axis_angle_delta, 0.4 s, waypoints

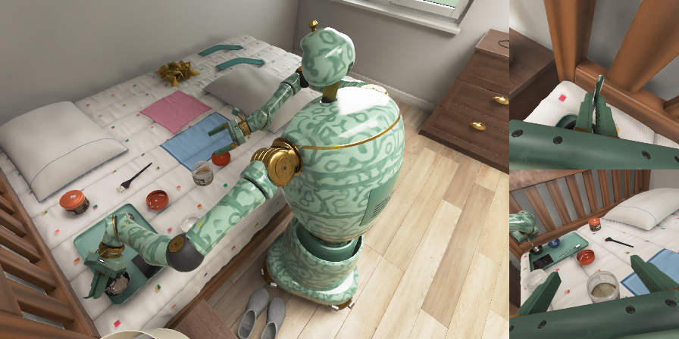R 502 213 211, 35 88 -32, 93 -37 0, 110. L 296 802 100, -37 72 -59, 89 46 0, 7. Base. Camera -158 587 923, 48 -44 -76, -65 -76 2

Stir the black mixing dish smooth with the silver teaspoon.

right position: 0.0 0.0 0.0
left position: -1.9 -0.9 -0.3; rotation: -0.86 -0.42 0.28 4.2; gripper: 0.0
base: 0.0 0.0 0.0
